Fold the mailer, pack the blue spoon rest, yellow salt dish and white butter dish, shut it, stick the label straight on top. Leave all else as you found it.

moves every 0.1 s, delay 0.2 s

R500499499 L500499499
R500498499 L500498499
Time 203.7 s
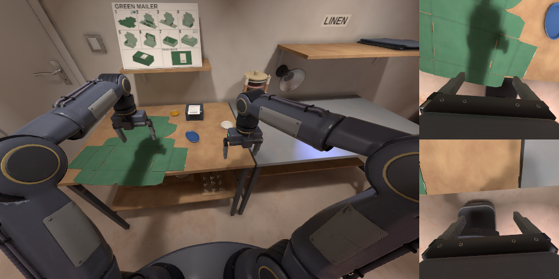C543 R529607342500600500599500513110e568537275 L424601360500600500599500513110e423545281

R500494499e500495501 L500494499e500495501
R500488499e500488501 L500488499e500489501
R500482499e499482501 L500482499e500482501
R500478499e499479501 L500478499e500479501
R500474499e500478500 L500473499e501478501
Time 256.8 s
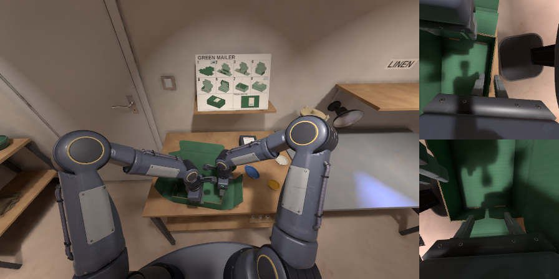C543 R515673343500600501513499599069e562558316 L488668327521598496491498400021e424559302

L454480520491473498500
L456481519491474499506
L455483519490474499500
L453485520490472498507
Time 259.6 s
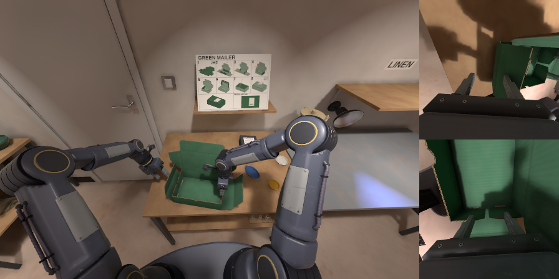C543 R515673343501600501513499599069e563558316 L439666355541591494590458485065e402567296

L541510499508497500500
L535517501512495503500
L527522503516493506495
L517528504520493511500
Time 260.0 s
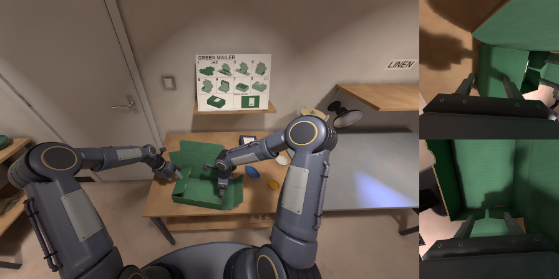C543 R515673343501600501514499599069e562558316 L456671355542591506590459485065e408565299

L507530504522494517480
L499528503519497520500
L495522503514498521478
L496518500508500515500
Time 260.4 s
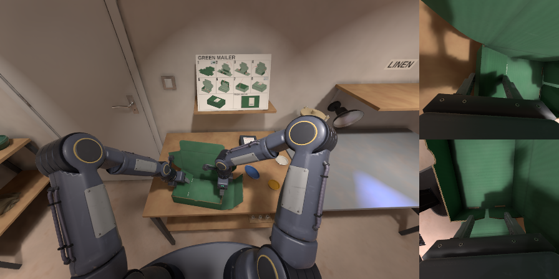C543 R515673344501600501514499599069e562558316 L460681356525592532597479484055e421561303

L497515498503500509490
L494510498500500503490
L495505498499500501478
L492501499
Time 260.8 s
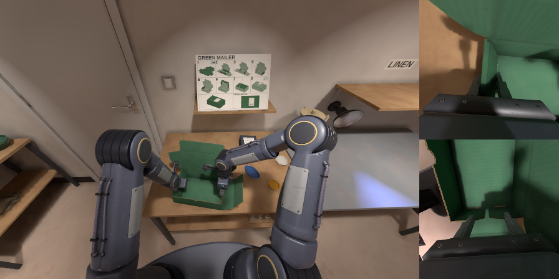C543 R515673343501600501514499599069e562558316 L458687356507591542599500484031e450559306

L492501500499500501490
R502509498 L497502499500501501492
hold
L499502499499500501496
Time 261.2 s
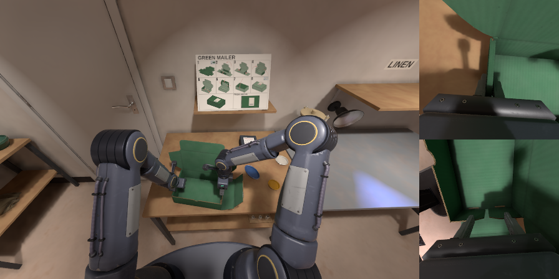C543 R515673344501600501513499599068e562558316 L455686356508591542599499484011e447559306

hold
hold
hold
hold
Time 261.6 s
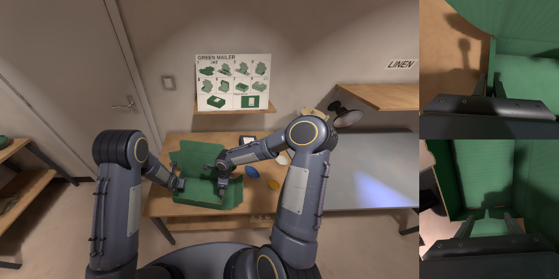C543 R515673344501600501513499599068e562558316 L455687356507591541599500484017e448560306

L500500500
hold
L500500500500501500497
hold
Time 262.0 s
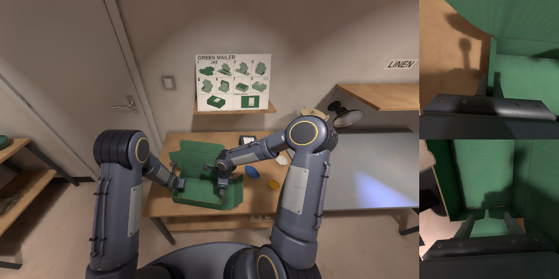C543 R515673344501600501513499599068e562558316 L455687356507591541599500484009e448560306

hold
L500505500
L500510499
L500514499
L500517499
L500518499500500500504
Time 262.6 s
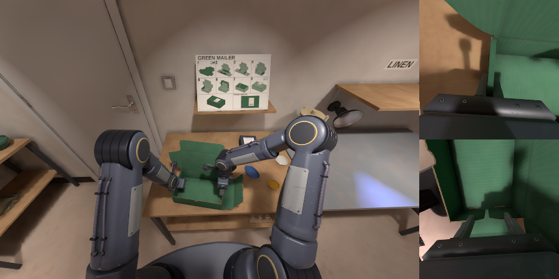C543 R515673344500600501513499599069e562558316 L455687357507591542599500484009e448560307

L500518499
L500517499
L500517499
hold
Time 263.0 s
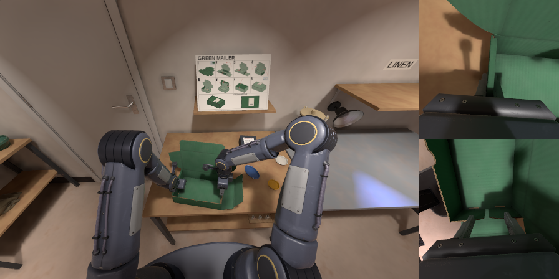C543 R515673344500600501513499599068e562559317 L455688357506591542599500484009e449561308

L500516499500501499500
hold
hold
R502491498498505501500 L501509499
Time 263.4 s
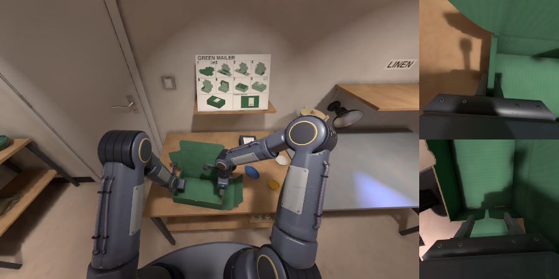C543 R515673344500600501513499599068e562559317 L455689357507591541599500484009e448561308

R502474497496510503500 L501503499
R502460496495521507500 L501502499
R505458494493531510500
R513467492492537511500
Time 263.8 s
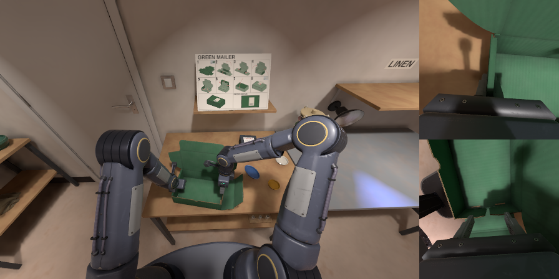C543 R516664342496600497527504596069e567554309 L455688356507591541599500484009e448561307

R520479493491537511500 L501501499500500500500
R530492492491537511500
R537501492492537511497
R541506491492537511500
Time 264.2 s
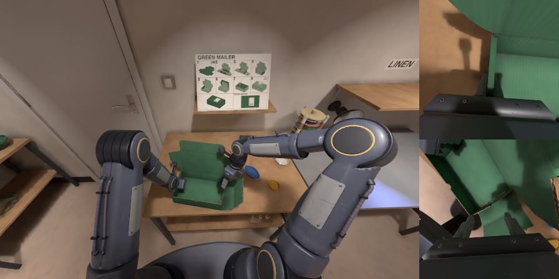C543 R522654340479598492566520573069e574550299 L455688356507591541599500484009e448561307

R542506492492537511500
R542506492492537511500
R541508493492536511500
R532520495493530509500
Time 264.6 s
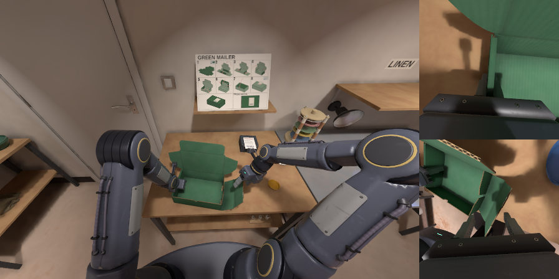C543 R539656337461592498588538527066e583548288 L455689356507591541599500484009e448561307

R521533497495523507500
R508537498497513503500
R499531499499505501500e517521519
R496518500
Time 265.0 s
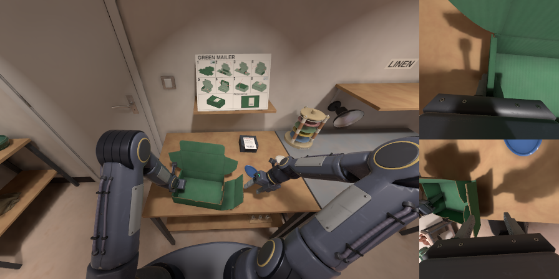C543 R551666335451587507586550487066e590551285 L455689356507591541599500484009e448561307

hold
R499500499
hold
R498499499500500499500
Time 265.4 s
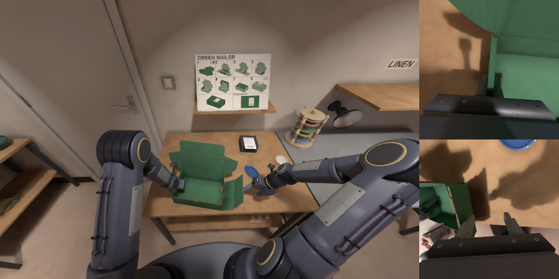C543 R550673336451587508585550486066e594557290 L455689356507591540599500484009e448561307

R493496500500500497500
R486492501499500495500
R481489501499500494500
R479489502499500495500
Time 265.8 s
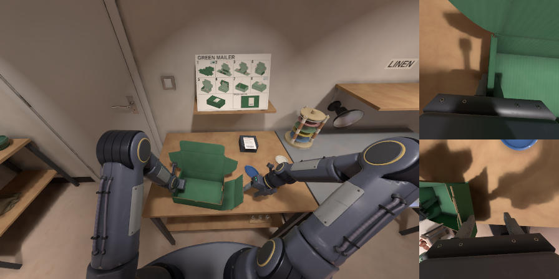C543 R548672336453588508587548486066e593556291 L455689356507591540599500484009e448561307

R474490503500500496500
R470492505500500497500
R467494506501501499500
R464497508503501501500
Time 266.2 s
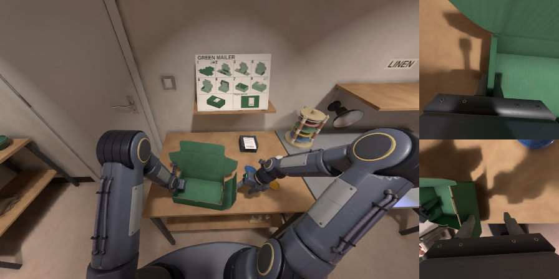C543 R537667337459591507590541485066e583550293 L455689356507591540599500484009e448561307

R463501508503501501500
R463505509504501501500
R464508511506503499500
R466510511508504496500
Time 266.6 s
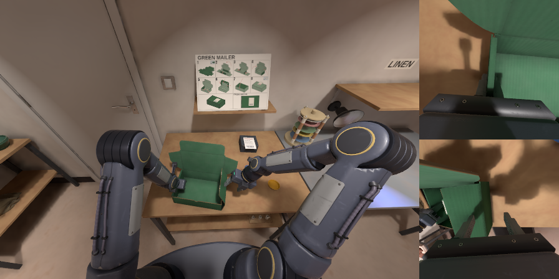C543 R523668341459590511589543486066e576551300 L455689356507591540599500484009e448561307

R473516510510505492500
R480523509513506489494
R490524506513505486500
R497522504513504482500e404503500
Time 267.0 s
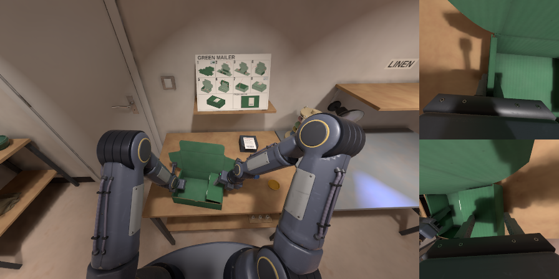C543 R512674345468591525592536485066e556550308 L455689356506591540599500484009e448561307

R503520503511504480500e404510491
R505521501508502479486
R508520500504501480480
R504516497502500487500
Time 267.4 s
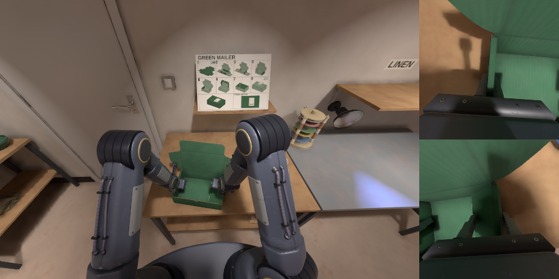C543 R512682347491592539597517484054e527551307 L455689356506591540599500485009e449561307

R503514495500500493478
R506508495
R506503496499500500490
R507502496499500499490
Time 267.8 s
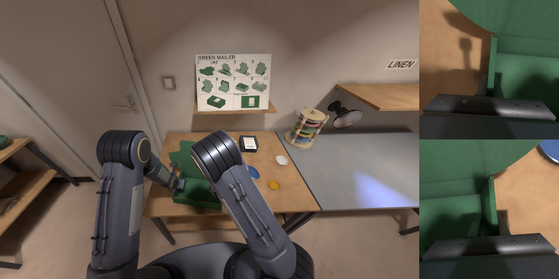C543 R514687346506590542599500484026e503558301 L455689356506591540599500484009e448561307

R508502496499500498490
R506502497498500498490
R505502497498500498490
R503503498499500499492
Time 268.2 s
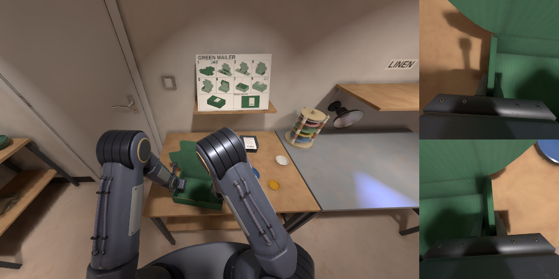C543 R516686346506590543599501484020e505558302 L455689356507591540599500484009e449561307

R502503498499500499493
hold
R500502499499500499497
hold
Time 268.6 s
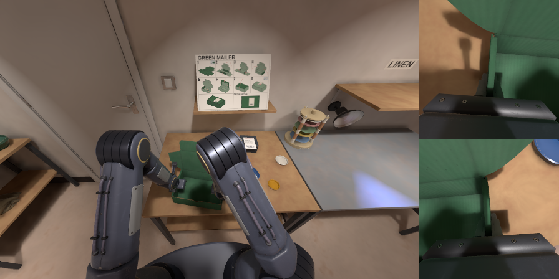C543 R517686346507590542599500484009e504558302 L455689356506591540599500484009e448561307

hold
hold
R500507498
R500512498
R500516498
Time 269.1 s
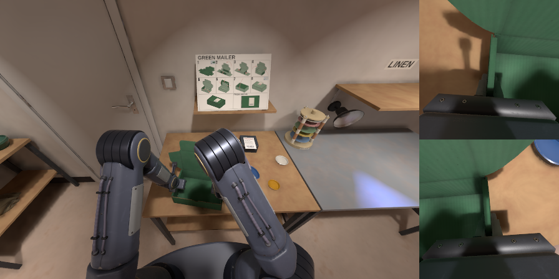C543 R517687346507590542599499484009e504558302 L455689356506591540599500484009e448561307

R500519498499500500504
R500518499
R500518499
hold
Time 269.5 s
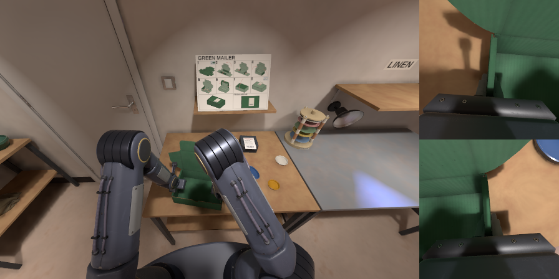C543 R517689346507591541599499484010e504560304 L455689356506591540599500484009e448561308

hold
hold
hold
R500505501502500500515 L502498500502500500515
R499493501502500500528 L501493499502500500527
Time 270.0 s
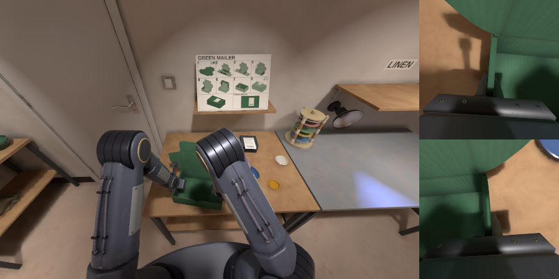C543 R517689346507591540599499484009e504560305 L455689356506591540599500484009e448561308

R499476500 L501479498
R500460496502500500513 L500464496501500499527
R506447493500498500500 L499454495
R515443492498496499511 L496450495499503500500
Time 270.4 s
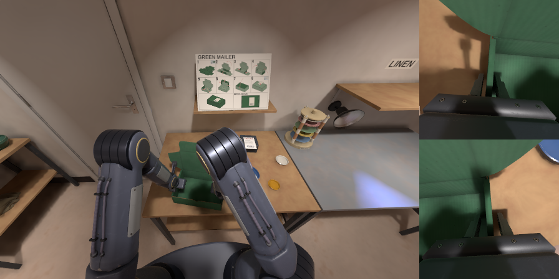C543 R516685345507591540599500484037e505556299 L455685355506591541599500484032e448558304

R535461492494490498500 L487454497495511501500
R554482494490485498510 L477460499492520502495
R567498499487482498500 L466470503489528502500
R566504505487481498508 L462478503487532502489
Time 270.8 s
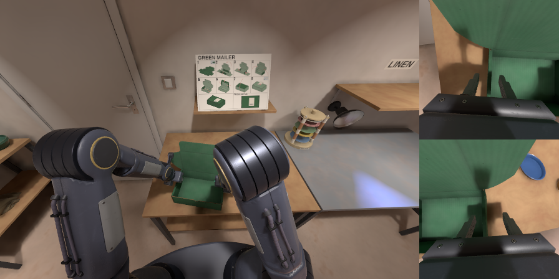C543 R522665343505592538600498491061e517542284 L453667354509592538597500478044e437547291

R558509522487481497500 L459482503486534502500
R547511539488482497507 L462484502486533502497
R537514552488483498500 L467488501488528502500
R530514556490485498507e511535549 L476492500491521501500
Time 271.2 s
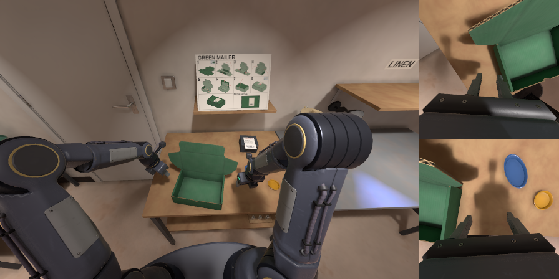C543 R548666346500598521598496518079e547541294 L438656355517597516580496440033e414550286

R525516555491486498500 L486495499495512501500
R522519550492488499500
R516525536495491499500
R509525519498495499500 L501500499500500500500
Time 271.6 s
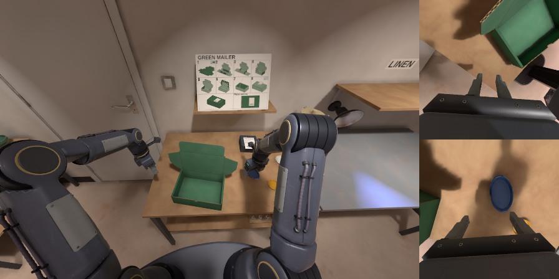C543 R562673370500600503591499542093e555559318 L427652356518598497558487419030e409556289

R503517507
R501506502
hold
hold
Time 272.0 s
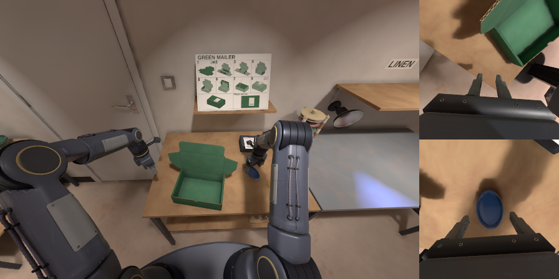C543 R565681377500600499588500548093e556566324 L427652355517598497557487419030e409556289

R501510500
R501520500
R501524500
R501518500 L500499499
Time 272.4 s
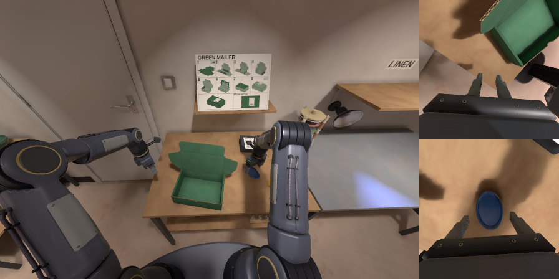C543 R566684378500600500588500548093e556569326 L427652356518598497558487419030e409556289

R500510499
hold
hold
R500499499500500501473
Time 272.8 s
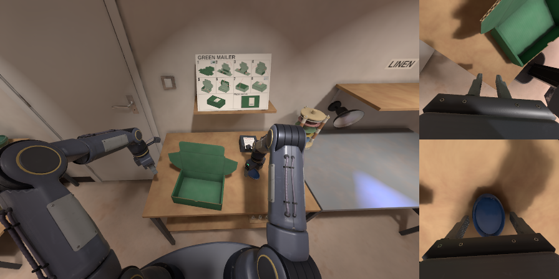C543 R566690378501600500588500548093e556572327 L427652355518598497558487419030e409556289

hold
R501499499500500500500
hold
hold
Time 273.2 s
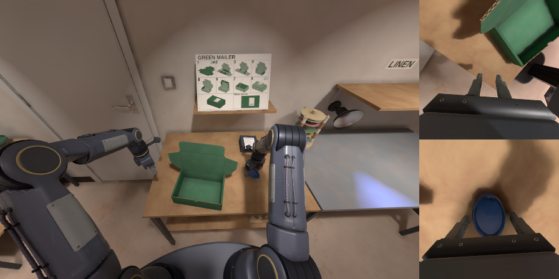C543 R566691378500600500588500548093e557572327 L427652355518598497558487419030e409556289

hold
hold
hold
R500500499500500500496
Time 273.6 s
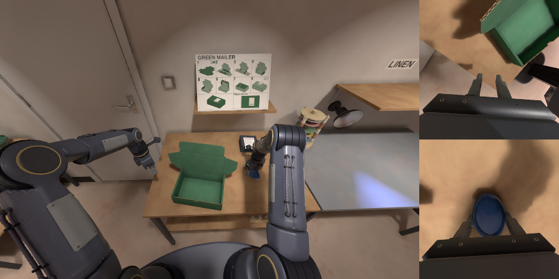C543 R566690378500600500588500548070e557572327 L427652355518598497558487419030e409556289

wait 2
R498482495
R495465489
R488456472501499500500
R481463455500498500500
R475469443500498500500
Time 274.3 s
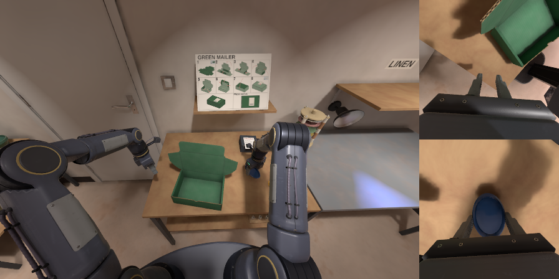C543 R565684376500600500588500548070e556567324 L427652355518598497558487419030e409556289

R473474441499498500500
R467477442499497500500e487468459
R459480449499497500500
R446486466500498500500
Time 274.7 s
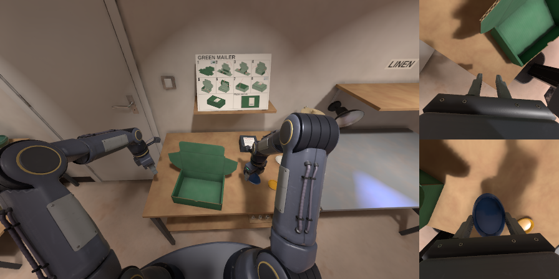C543 R556671356500600500586500550070e554550308 L427652355518598497558487419030e409556289

R437492485500498500500
R429496497
R428498501
R428498502500499501500
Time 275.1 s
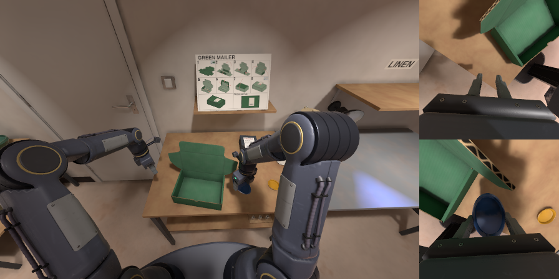C543 R536665342500600500585499553070e545542297 L427652356518598497558487419030e409556290

R429497502500498501500
R429497502e457512500
R429498502
R433498502500498500500
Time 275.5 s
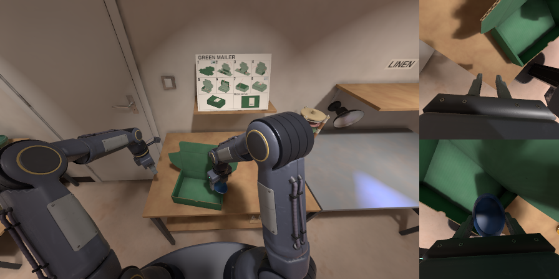C543 R507664342500600500584500555070e528545298 L427652356518598497558487419030e409556289

R436499502
R450504501
R466509501
R483507500
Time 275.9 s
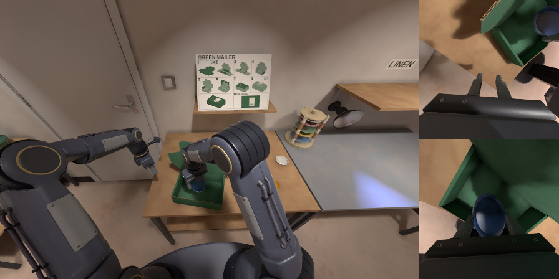C543 R479663343501600499582499557070e511551297 L428652356518598497558487419030e410556289

hold
hold
hold
hold
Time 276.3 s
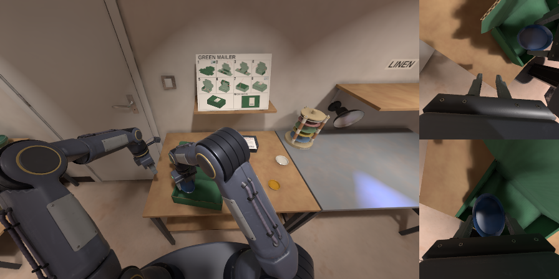C543 R469666344501600500582500557070e506555298 L428652356518598497558487419030e410556289

hold
hold
R503499499
hold
R502499500
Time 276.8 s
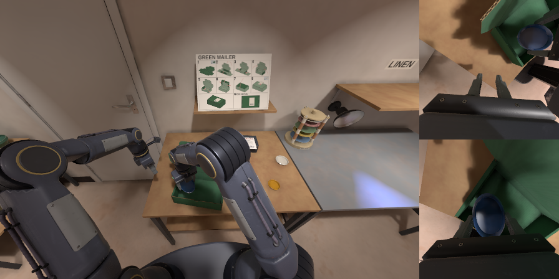C543 R469666344501600500582500557070e506555298 L428652356518598497558487419030e410556289

hold
hold
R501515499
R501532499
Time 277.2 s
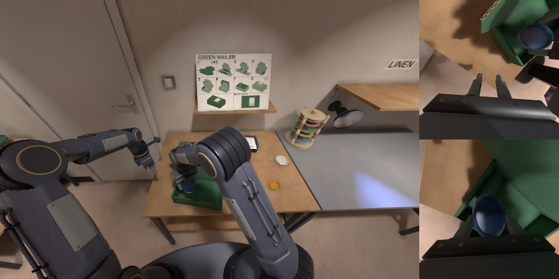C543 R470666344501600500582500557070e506555298 L428652356518598497558487419030e410556289

R501545499
R501545499
R501538499
R501527499501500501510
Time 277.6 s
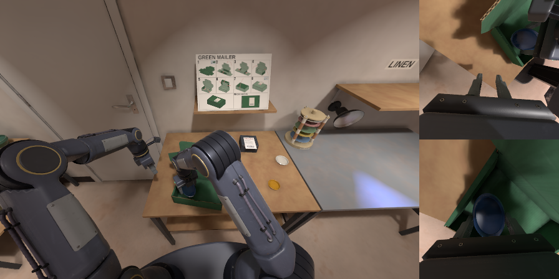C543 R470682344501600499582500557070e501563304 L428652356518598497558487419030e410556289

R501514499
R501505499
hold
hold
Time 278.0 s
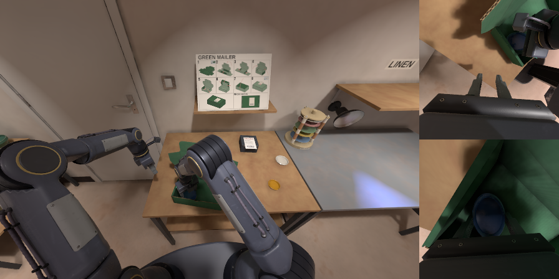C543 R470690344500600500582500557071e499568307 L428652355518598497558487419030e410556289

hold
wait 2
R501482499
R502463499
R506447500e517469481
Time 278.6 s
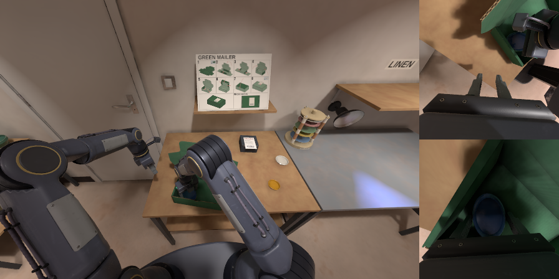C543 R470689344500600500582500557080e499568307 L428652355518598497558487419030e410556289

R514445499500502500500
R534456499500505500500
R554475498499509500503
R566490498499511500500
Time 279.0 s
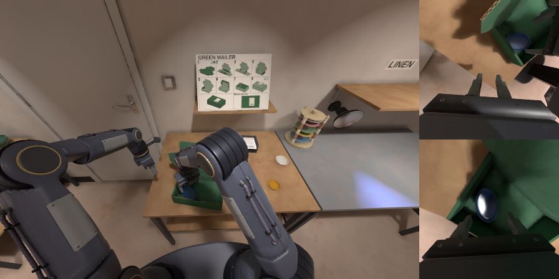C543 R473669344500600501583500555080e505556300 L428652356518598497558487419030e410556289

R567497499500511500500
R568499498500511499500
R568499498500511499500
R567500498500511500500
